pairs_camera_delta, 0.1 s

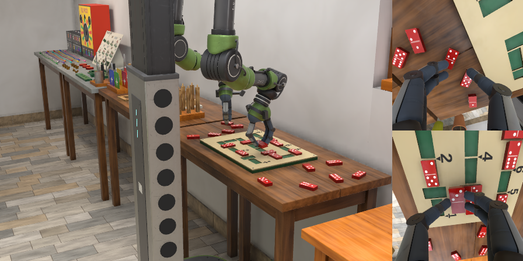R 240 41 1865, 9 92 37, 87 -26 43, 23, tips 0 -20 145, 12 19 147, -12 19 146. L 134 -50 2183, 7 95 31, -11 31 -94, 34, tips 0 26 145, 12 -25 147, -12 -25 147. Base. Camera 1452, -2 -96 -29

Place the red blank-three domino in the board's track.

R: position x=-18 y=-20 z=+72 rotation rx=-1.4 ry=+0.2 rz=+2.9 grip=-15 thumb thumb_x=+0 thumb_y=+8 thumb_z=-2 index index_x=+0 index_y=-7 index_z=-2 middle middle_x=+0 middle_y=-7 middle_z=-2 | L: position x=-67 y=-6 z=+32 rotation rx=+1.7 ry=-5.3 rz=-1.5 thumb thumb_x=+0 thumb_y=+0 thumb_z=+0 index index_x=+0 index_y=+1 index_z=+0 middle middle_x=+0 middle_y=+1 middle_z=+0 | base forward=+0 left=+0 turn_left=+0.0
